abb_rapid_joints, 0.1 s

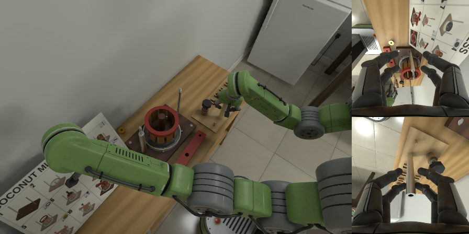R joints -22 -19 49 88 90 157 102, 436 -144 151, 13 -32 -94, 92 38 0, 31, tips 18 -23 147, 18 23 147, -18 16 145, -18 -15 145. L joints 28 23 69 21 135 151 -84, 572 383 293, 10 -26 -96, 99 2 10, 50, tips 19 33 147, 18 -33 146, -18 -32 147, -18 33 146. Torso joints 735. Base. Camera 291 466 928, 30 -45 -84, -78 -62 5
T_ROB_R: MoveAbsJ [-22.3,-19.1,49.1,88.2,89.7,157.0,101.5], vmax, fine, tool0;
T_ROB_R: g_MoveTo 30.8;
T_ROB_R: Set_thumb [18.4,-23.4,146.8];
T_ROB_R: Set_index [18.4,23.4,146.5];
T_ROB_R: Set_middle [-18.4,15.7,145.3];
T_ROB_R: Set_ring [-18.4,-15.4,144.6];
T_ROB_L: MoveAbsJ [28.2,22.8,69.4,21.2,134.5,151.4,-83.6], vmax, fine, tool0;
T_ROB_L: g_MoveTo 50.2;
T_ROB_L: Set_thumb [18.7,33.4,146.5];
T_ROB_L: Set_index [18.4,-32.8,146.5];
T_ROB_L: Set_middle [-18.4,-32.4,146.6];
T_ROB_L: Set_ring [-18.4,33.1,146.5];
Set_torso [735.4];
Set_base [0.0,0.0,0.0];

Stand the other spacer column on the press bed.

T_ROB_R: MoveAbsJ [-22.4,-19.5,50.4,87.6,88.9,157.7,100.8], vmax, fine, tool0;
T_ROB_R: Set_thumb [18.4,-22.7,146.9];
T_ROB_R: Set_index [18.4,22.6,147.3];
T_ROB_R: Set_middle [-18.4,-0.3,138.3];
T_ROB_R: Set_ring [-18.4,0.5,137.8];
T_ROB_L: g_MoveTo 49.8;
T_ROB_L: Set_thumb [18.7,33.1,146.5];
T_ROB_L: Set_index [18.4,-33.1,146.5];
T_ROB_L: Set_middle [-18.4,-32.8,146.7];
T_ROB_L: Set_ring [-18.4,33.4,146.5];
Set_base [0.0,-0.1,0.0];
